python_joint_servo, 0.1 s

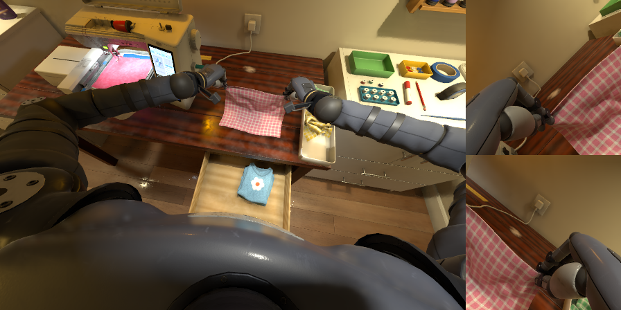R joints 71 47 -94 107 8 -41 84, 610 -106 332, 39 22 -89, 86 26 44, 0, tips 14 44 124, 22 51 126, 4 48 125, -12 47 121, -28 49 109. L joints 58 51 -76 108 16 -38 61, 610 145 338, 41 -17 -90, -83 35 -44, 0, tips 12 -56 121, 22 -48 125, 2 -48 126, -12 -47 122, -28 -49 110. Torso joints 658. Base. Camera 110 11 802, 41 8 -91, 19 -98 0
right.servo_j([1.231, 0.816, -1.633, 1.876, 0.132, -0.715, 1.468])
right.gripper.move(0.000)
right.move_thumb(0.014, 0.044, 0.124)
right.move_index(0.022, 0.051, 0.126)
right.move_middle(0.004, 0.048, 0.125)
right.move_ring(-0.012, 0.047, 0.121)
right.move_little(-0.028, 0.049, 0.109)
left.servo_j([1.010, 0.899, -1.327, 1.892, 0.282, -0.663, 1.059])
left.gripper.move(0.000)
left.move_thumb(0.012, -0.056, 0.121)
left.move_index(0.022, -0.048, 0.125)
left.move_middle(0.002, -0.048, 0.126)
left.move_ring(-0.012, -0.047, 0.122)
left.move_little(-0.028, -0.049, 0.110)
torso.move(0.658)
base.move(0.000, 0.000, 0.000)

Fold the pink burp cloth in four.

right.servo_j([1.174, 0.834, -1.626, 1.921, 0.035, -0.745, 1.508])
right.move_thumb(0.020, 0.081, 0.103)
right.move_index(0.018, 0.027, 0.114)
right.move_middle(0.005, 0.038, 0.120)
left.servo_j([0.931, 0.913, -1.296, 1.932, 0.179, -0.671, 1.119])
left.move_thumb(0.019, -0.082, 0.105)
left.move_index(0.019, -0.027, 0.113)
left.move_middle(0.005, -0.036, 0.119)
